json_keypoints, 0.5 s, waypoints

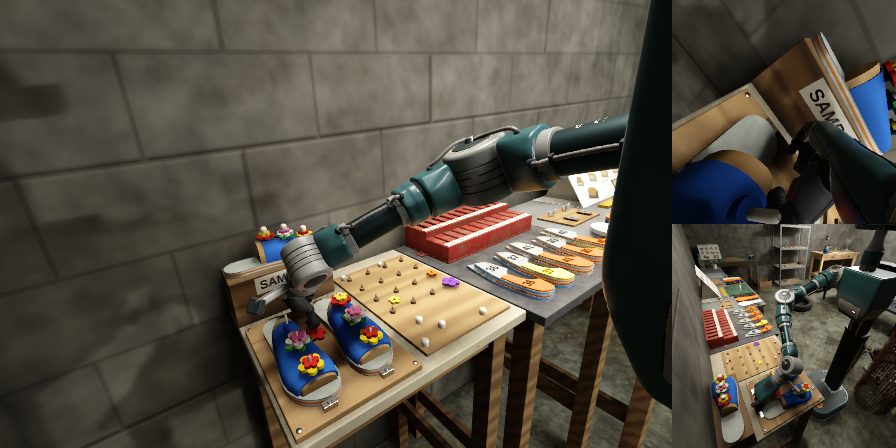R 607 146 15, 10 -24 -96, 97 22 5, 29, tips 16 16 107, 16 77 107, 6 44 74, -10 40 66, -22 39 59. Base. Camera 39 289 419, 87 -38 -32, -42 -90 -10
{"arm": {"points": [594.8, 175.4, 130.9, 583.3, 140.6, 14.0, 631.2, 151.7, 16.4], "thumb": [16.3, 16.3, 106.8], "index": [16.0, 77.3, 107.4], "middle": [6.0, 43.8, 74.2], "ring": [-10.1, 40.1, 65.8], "little": [-21.6, 39.3, 59.1]}, "base": [0.0, 0.0, 0.000]}

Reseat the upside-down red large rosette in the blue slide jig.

{"arm": {"points": [557.4, 177.5, 143.7, 542.8, 133.9, 30.1, 591.3, 145.0, 30.6], "thumb": [16.1, 16.2, 106.8], "middle": [6.0, 43.8, 74.3], "ring": [-10.2, 40.0, 65.8], "little": [-21.3, 39.3, 58.8]}, "base": [0.0, -0.1, 0.000]}
